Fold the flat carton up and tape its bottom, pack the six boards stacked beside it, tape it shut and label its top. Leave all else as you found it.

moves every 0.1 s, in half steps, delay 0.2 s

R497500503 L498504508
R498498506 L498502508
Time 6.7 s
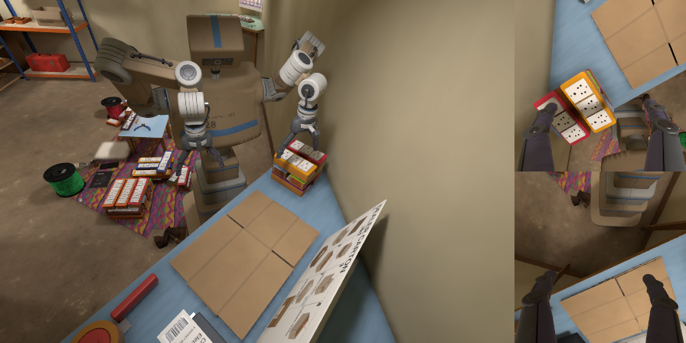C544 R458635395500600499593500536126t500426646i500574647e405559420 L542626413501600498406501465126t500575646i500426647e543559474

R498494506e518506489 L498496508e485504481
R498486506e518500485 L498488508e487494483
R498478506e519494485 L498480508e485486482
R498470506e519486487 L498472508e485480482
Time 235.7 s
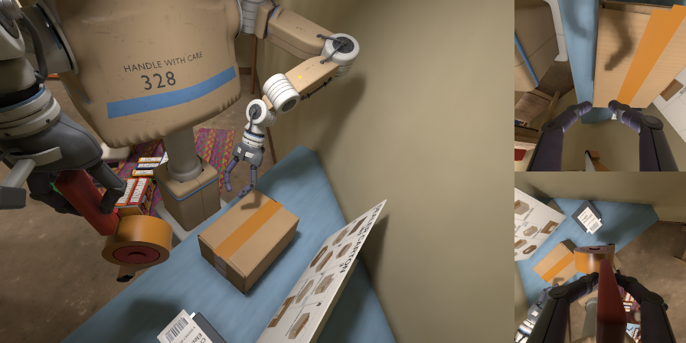C544 R445567303503600505401504488015t500493645i500525646e388488298 L490628366473587458584500445024t500520646i500480647e554548421

R481538473484522505500
R478554464477532505500
R474566458473538506500
R470576450468542509500
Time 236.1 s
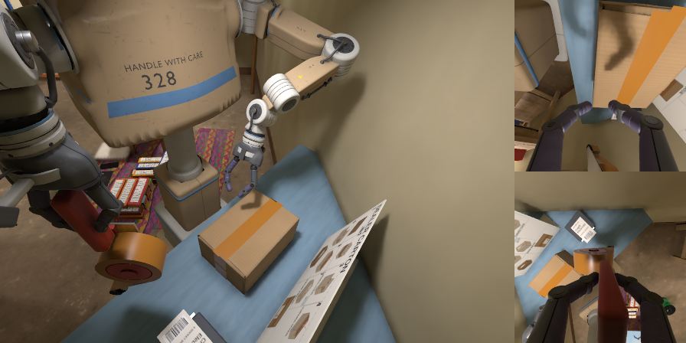C544 R443574298500600496400500500015t500493645i500525646e390490297 L490628366473587458584500445024t500520646i500480647e554548421

R470578449467542511500e562528484
R472578451468542509500e568534486
R467580460470538507500
R462580473475530507500
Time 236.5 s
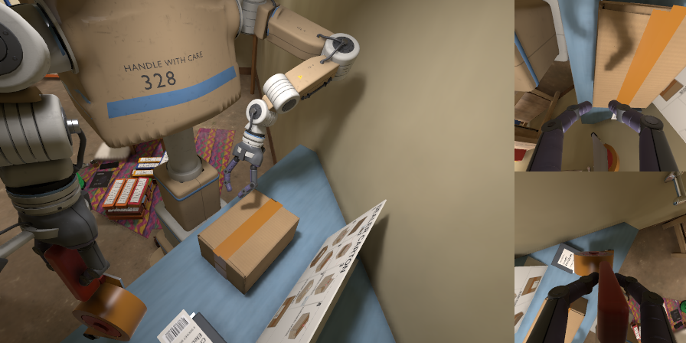C544 R436592286489596476405497532015t500493645i500525646e398496293 L490628366473587458584500445024t500520646i500480647e554548421

R459582491482520505500
R457582509489512503500
R461578523496506501500
R469572530e529558495
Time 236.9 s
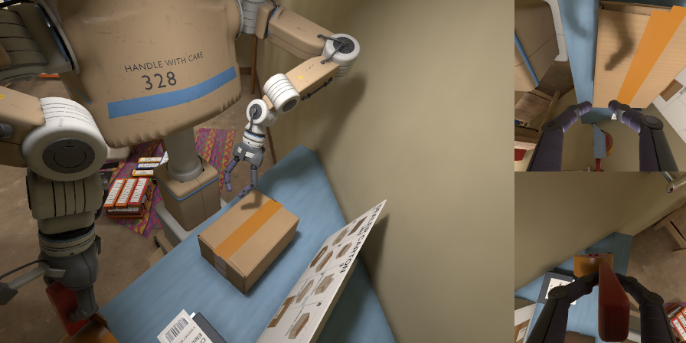C544 R428611280479591465414499550015t500493645i500525646e409508289 L490628366473587458584500445024t500520646i500480647e554548421

R481568532
R490562530
R495562530t500527483i500466485e521572498
R498560527e513570500
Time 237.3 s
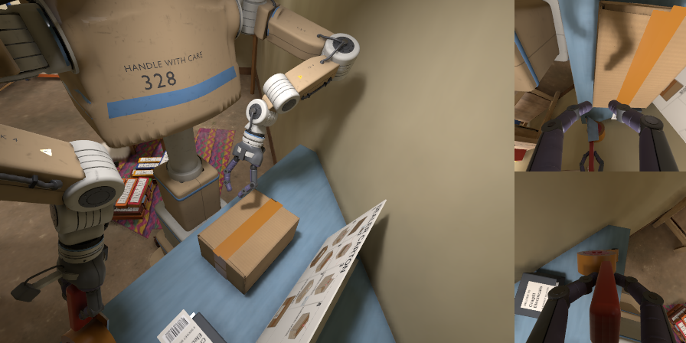C544 R422625285478591464414500552015t500493645i500524645e415521287 L490628366473587458584500445024t500520646i500480647e554548421

R500560525503500497500
R503558524506500494500e491558501
R505558523509500490500e463560492
R505558523514500488500e442556490
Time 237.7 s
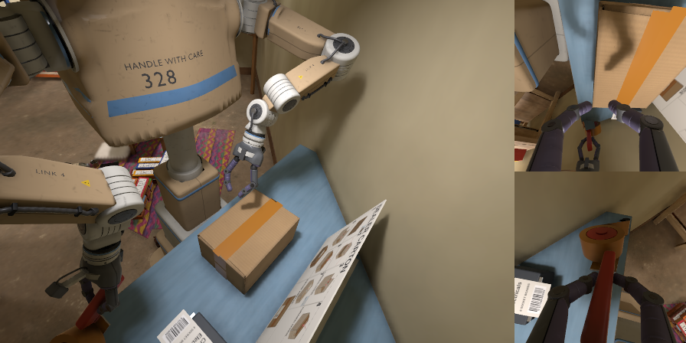C544 R422641291478591466414499552016t500492646i500524645e420535287 L490628366473587458584500445024t500520646i500480647e554548421

R508558521517498487500e433554493
R508558521519498485500e427554498
R508554520519500485500e433542500
R508548515519500485500
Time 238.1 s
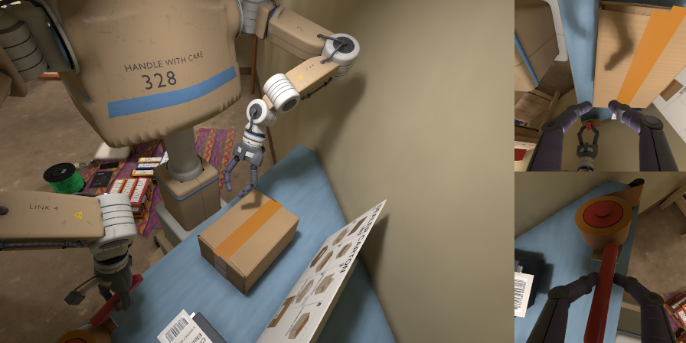C544 R424656296484596476414499552016t500492646i500524645e410549286 L490628366473587458584500445024t500520646i500480647e554548421

R508544513519500485500
R509536511518500485500
R505528510515500486500
R504520508514498490500
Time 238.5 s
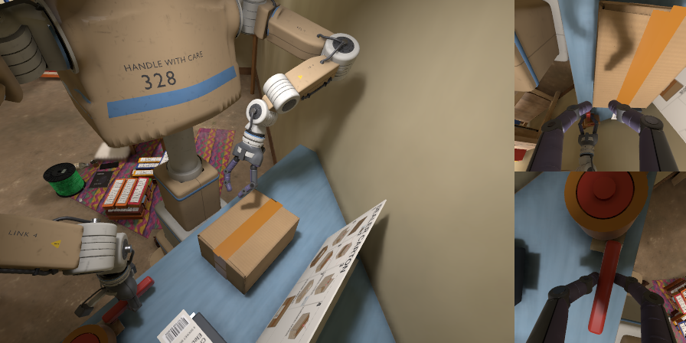C544 R426667300492599490415498552016t500493645i500525646e400557287 L490628366473587458584500445024t500520646i500480647e554548421

R503512505511498493500
R501506503506500494500t500525484i500463483
hold
hold
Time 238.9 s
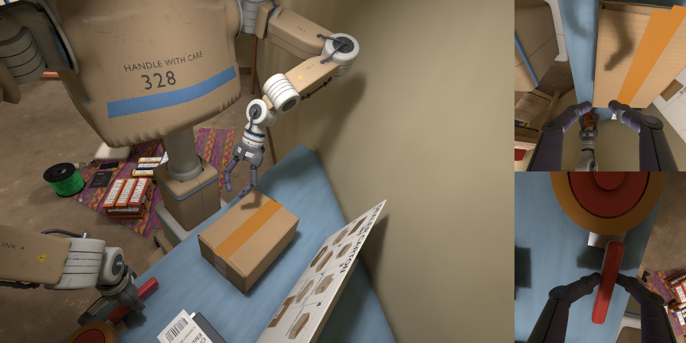C544 R426672301498600499414499552016t500494644i500527646e396559288 L490628366473587458584500445024t500520646i500480647e554548421

hold
Rt500513493i500479493
Rt500499500i500499500
R501496504t500498500i500502500
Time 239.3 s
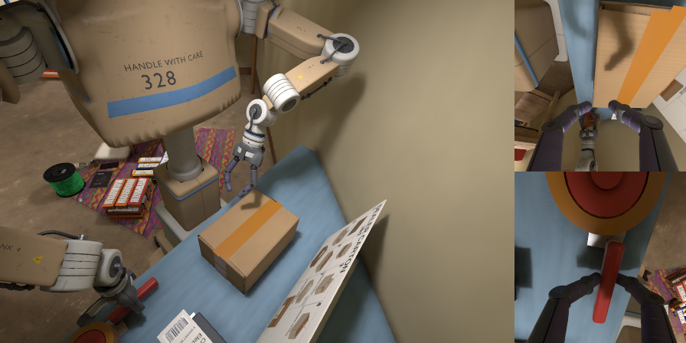C544 R426672301499600500415500552016t500495644i500527646e395559288 L490628366473587458584500445024t500520646i500480647e554548421

R501494504t500496500i500504500
R501486504t500486500i500507500
R499474502t500480501i500507500
R502458501499498497500t500485501i500502500
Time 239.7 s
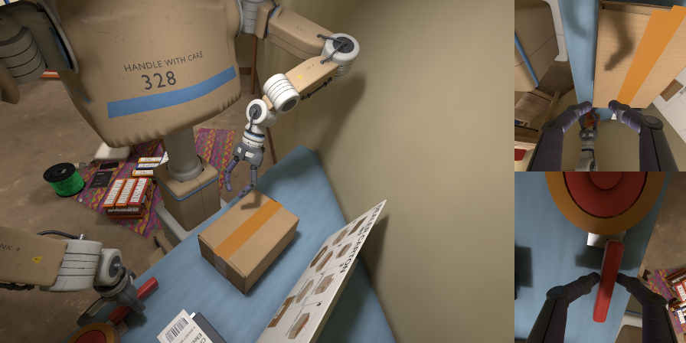C544 R427671301500600500414500552023t500491645i500530647e394558287 L490628366473587458584500445024t500520646i500480647e554548421

R502446501497496495500i500496500
R507434498495494490500i500492500
R514430496491490482500
R520432492488486471500i500495500
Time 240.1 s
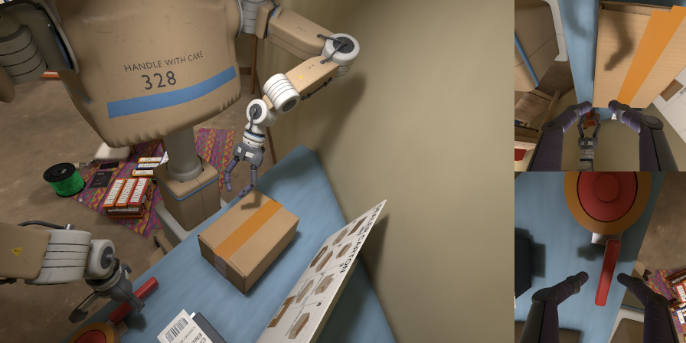C544 R427662300503600499413503550042t500474646i500532647e391554286 L490628366473587458584500445024t500520646i500480647e554548421

R525436489486482466500
R525444489484482465500
R522450490485484468500
R515464492491490476500
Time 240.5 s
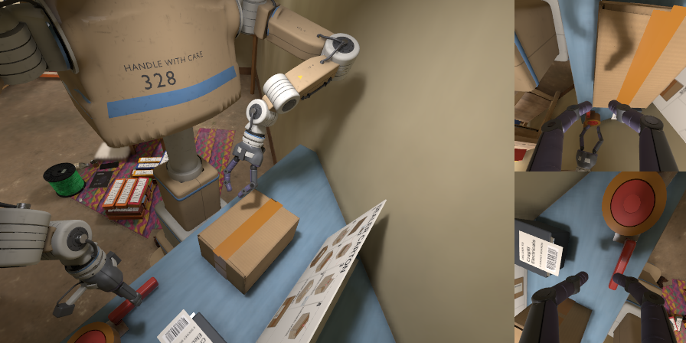C544 R432648298524597491411526539036t500474646i500526647e376546286 L490628366473587458584500445024t500520646i500480647e554548421

R509476497494494486500
R506488500496496492500
hold
hold
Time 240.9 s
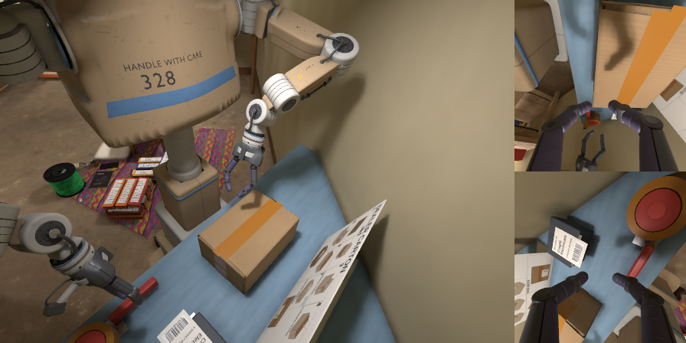C544 R435641296539591487414541530036t500474646i500526647e365544290 L490628366473587458584500445024t500520646i500480647e554548421

R499496504
R499498504501500498500
R501502504498500493500t500505499i500492498
R501508503494500486500t500503500i500497500
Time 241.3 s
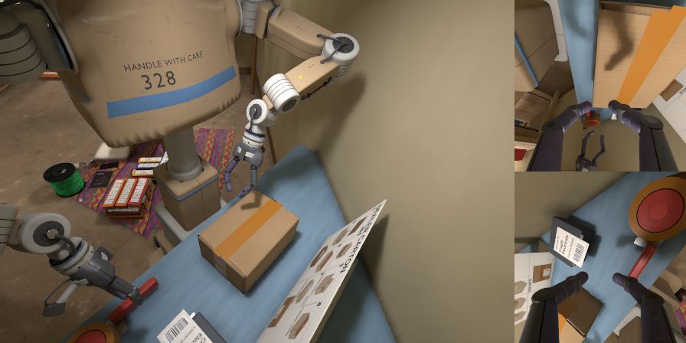C544 R436641296540591486414542530036t500474646i500526647e364544290 L490628366473587458584500445024t500520646i500480647e554548421

R504516499490500472500t500507498i500489497
R505524497487500460500t500499501i500501501
R504532493482502450500t500499501
R509536490478502445500e516588522
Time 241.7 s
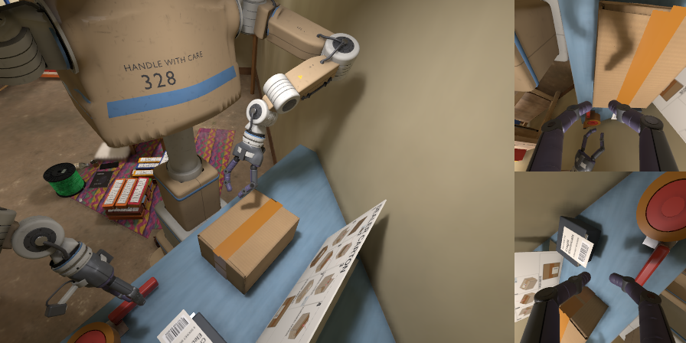C544 R437644295553583483422556527024t500479645i500519645e360546292 L490628366473587458584500445024t500520646i500480647e554548421

R514540490478502443500e526612536
R519542493478500443500
R526540498480500450500
R532534498486502460500
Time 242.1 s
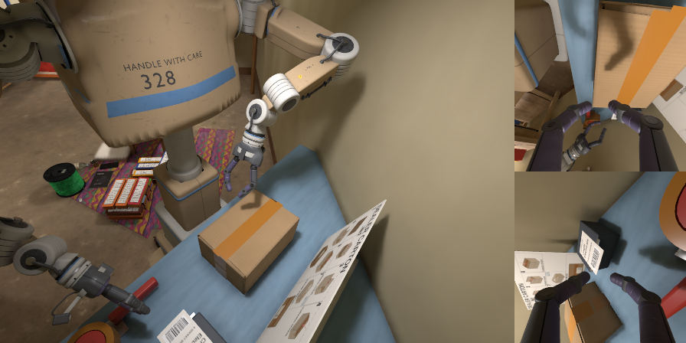C544 R440653292581553473451585518029t500477646i500523647e363563297 L490628366473587458584500445024t500520646i500480647e554548421

R535528495490502474500
R538522493494502486500
R537514491
R532508491
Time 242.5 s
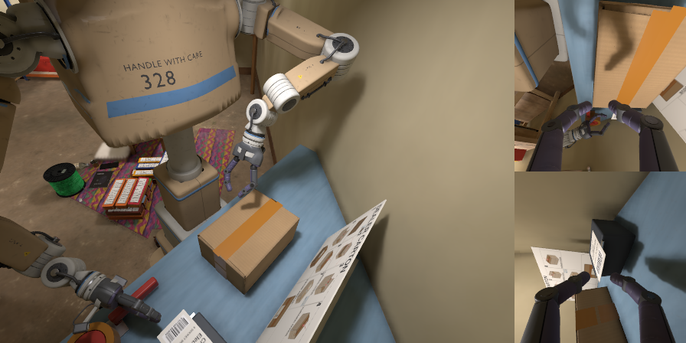C544 R447659290591527469474596509030t500477646i500523647e372586312 L490628366473587458584500445024t500520646i500480647e554548421

R528504492
R522502497500500500500
R513500498
R508498501
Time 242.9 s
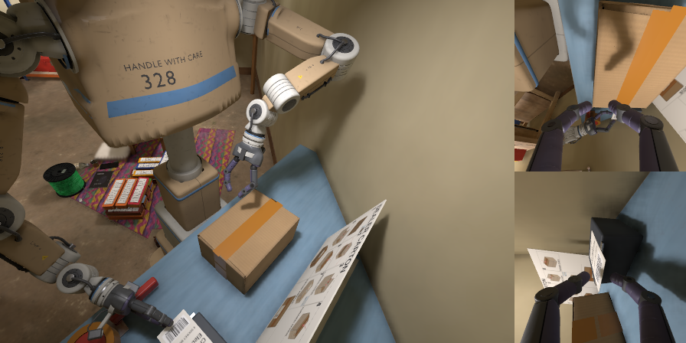C544 R454661288591526468476597509030t500477646i500523647e378591315 L490628366473587458584500445024t500520646i500480647e554548421

hold
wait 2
Rt500505500i500495500 Lt500506500i500495500
Lt500507500i500494500
R502496501t500505500i500495500
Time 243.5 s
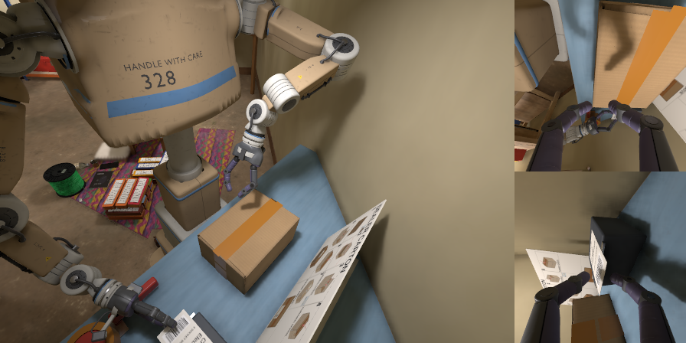C544 R456662287591526469476597509030t500477646i500523647e380592316 L490628366473587458584500445024t500520646i500480647e554548421

Rt500505500i500495500
Rt500505500i500495500
Rt500505500i500495500
Rt500505500i500495500
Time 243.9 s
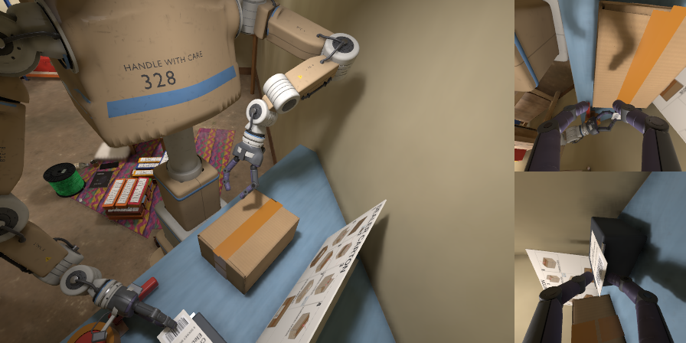C544 R456662287591526469476597509019t500482646i500517647e380592315 L490628366473587458584500445036t500527646i500474647e554548421

Rt500505500i500495500
Rt500505500i500495500
Rt500505500i500495500
Rt500505500i500494500
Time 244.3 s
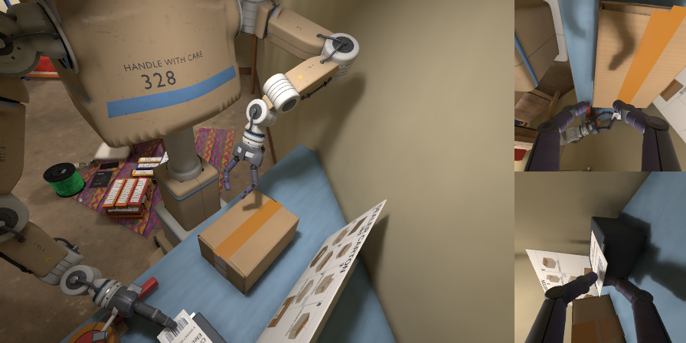C544 R456662287591526469476597509007t500489646i500512647e380592315 L490628366473587458584500445037t500527646i500474647e554548421

Rt500501499i500498499
Rt500510495i500484492
R501498503t500520488i500471481
R502498501t500526483i500464474
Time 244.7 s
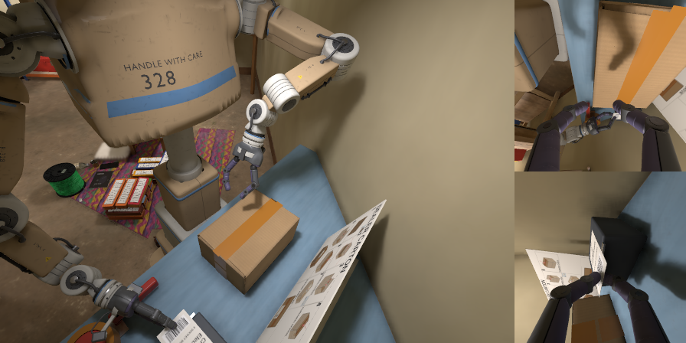C544 R456662287591526469476597509000t500493647i500508647e380592315 L490628366473587458584500445037t500527646i500474647e554548421

Rt500525484i500465475
R499496502t500524485
R497492501
R495486503
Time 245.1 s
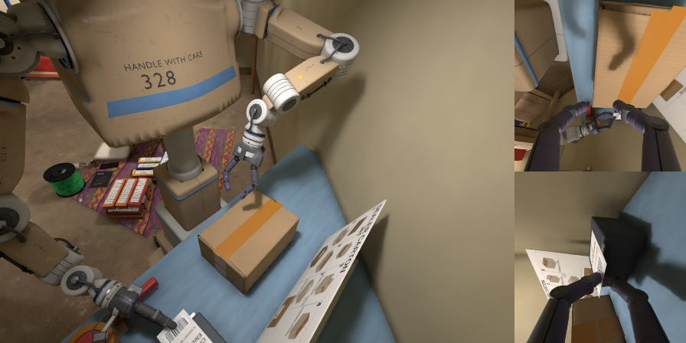C544 R456662287591526469476597509000t500495645i500506645e380592316 L490628366473587458584500445037t500527646i500474647e554548421

R490474505
R482460509
R481448515498496499500 L503498505
R485444520498488499500 L512498510500502500500
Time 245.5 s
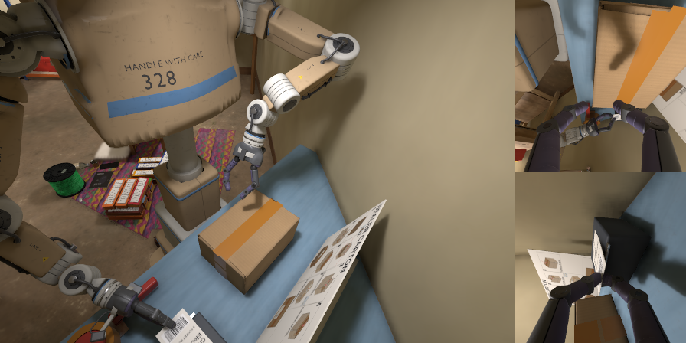C544 R456659287591526468476597509000t500495645i500506645e378589313 L490628366473587458584500445037t500527646i500474647e554548421

R489442534500474500500 L528500517500506500500
R493442548500460500500 L543502522501510498500
R497444562498446499500 L558502529503512499500
R502450572501436498500 L565502533503512499500
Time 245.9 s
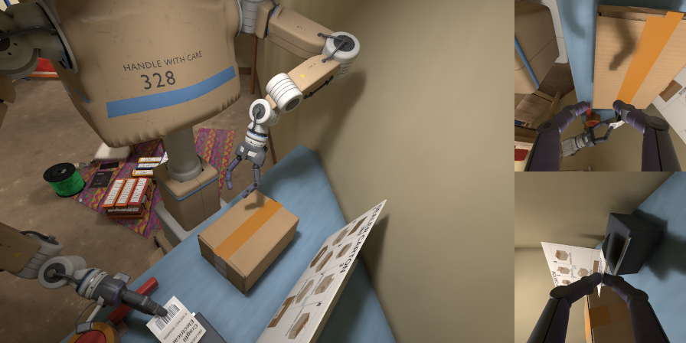C544 R452650291593526474475597507000t500495645i500506645e371578304 L491628367472587459583500444037t500527646i500474647e556547424

R510456573501432498500e504450468 L559502532501510498500
R523462572501432498500e518460470 L546502525501510498500
R539470569500430500500e548472467 L530502518
R553478565500430500500e575486469 L515500511503504499500
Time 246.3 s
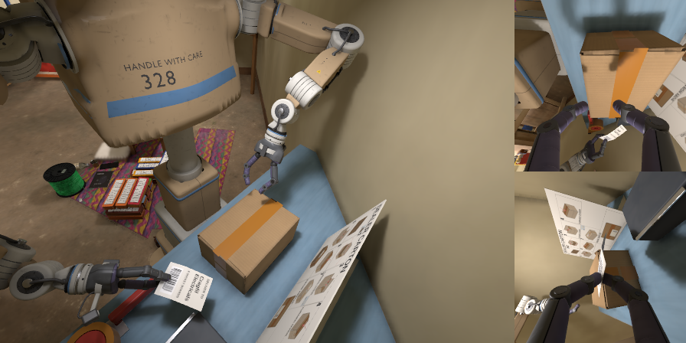C544 R453638307595526519475597494000t500495645i500506645e369566296 L506629374470588463577500437037t500527646i500474647e562545437

R560482561502430501500e598496475 L507498504
R567484561499430502500 L501498503500500500500
R570486562499434502500
R570488564499442502500
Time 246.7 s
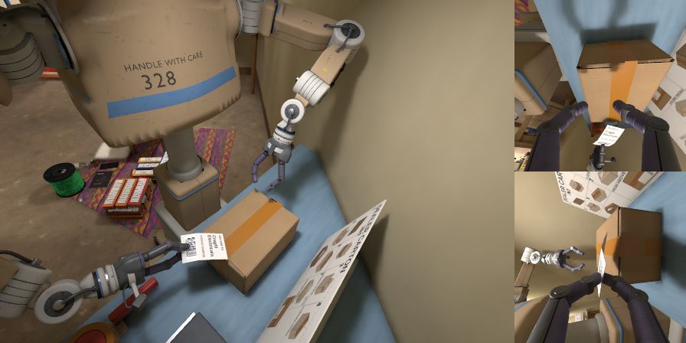C544 R463633323574525563482597484000t500495645i500506645e383562290 L510630376469588465575500434037t500527646i500474647e563544440

R563496564497458501500
R560502563497470501500 L499498504
R549510556497486503500
R539516548494496504500 L496500501
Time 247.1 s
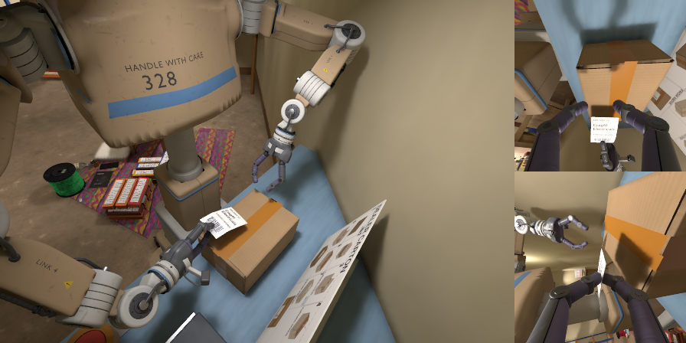C544 R475631335544525586489597477000t500495645i500506645e410563291 L510630376469588465575500434037t500527646i500474647e563544440

R525522533486500510500 L488504492
R513522519481502515500 L482512484
R504518508477500520500 L476518476
R498516499474500523500e523464495 L473520473
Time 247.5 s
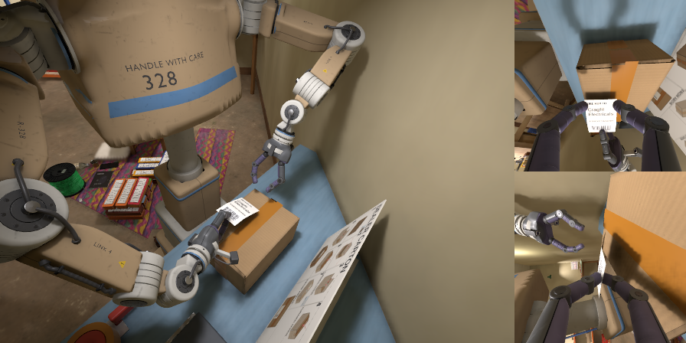C544 R486635347533532589487595471000t500495645i500506645e422565296 L510630376469588464575500434037t500527646i500474647e562545439

R496510499477500520500e512472495 L476516478
R496506501483500513500 L482512484
R496500501492500506500 L492506493
R497498501 L496500501
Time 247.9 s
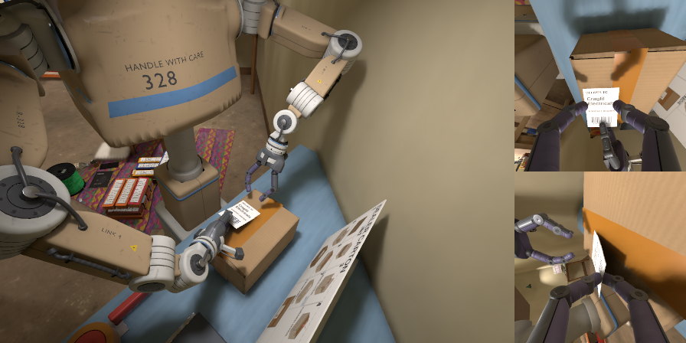C544 R486640347527551581473585456000t500495645i500506645e426558295 L505635370469588465575500434037t500527646i500474647e559549432

R499496502497500501500
hold
R497498501500500500500
R497498501
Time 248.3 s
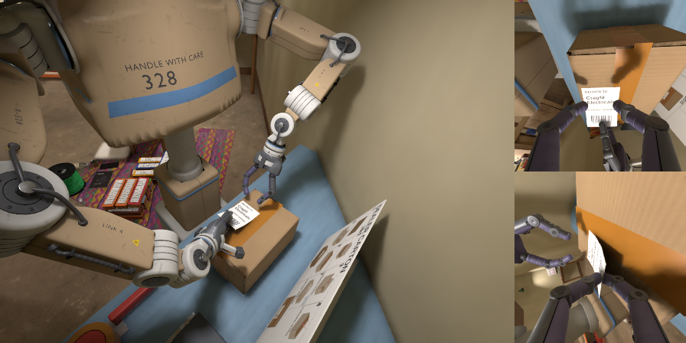C544 R486641347526555579470583452000t500495645i500506645e427556295 L504636369469588465575500434037t500527646i500474647e559550430

hold
hold
hold
R498496499 L498496499
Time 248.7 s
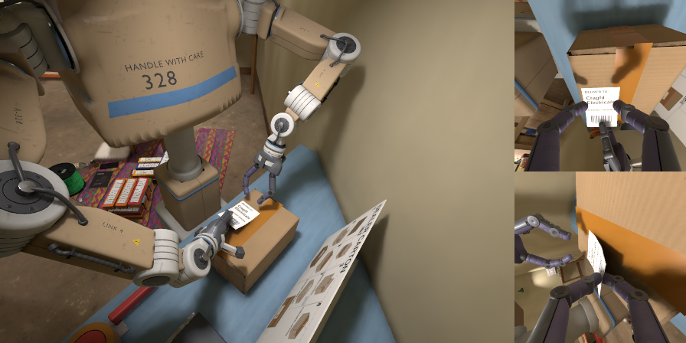C544 R486641347526555579470583452000t500495645i500506645e427556295 L504636369469588465575500434037t500527646i500474647e559550431

hold
hold
hold
L494504498
L490510493
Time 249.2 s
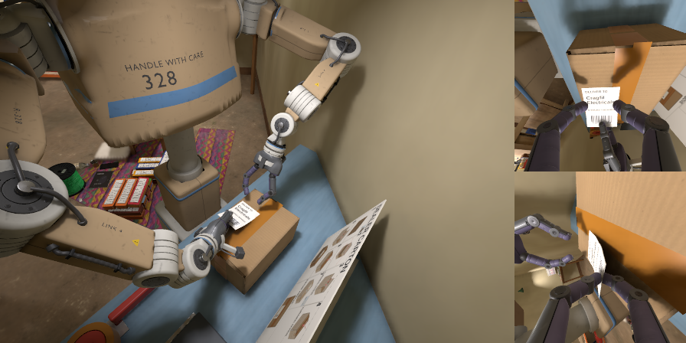C544 R486640347526555579470583452000t500495645i500506645e426556295 L504636368469588465575500434037t500527646i500474647e559549430

L484518484
L481524479
L478526483
L483522486e485512476
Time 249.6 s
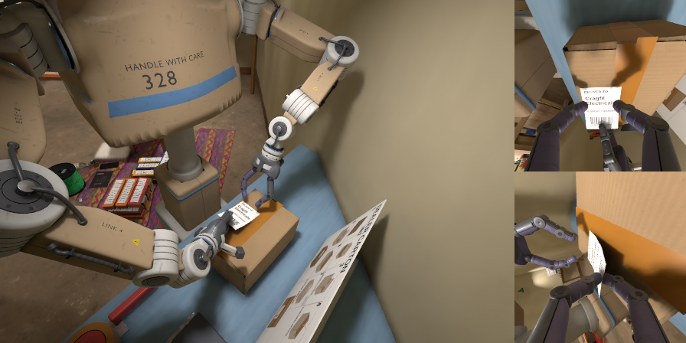C544 R486640347526555579470583452000t500495645i500506645e426556295 L502638366469588465575500434037t500527646i500474647e557552428

L490518493
L495512496
L497508501
L499506502
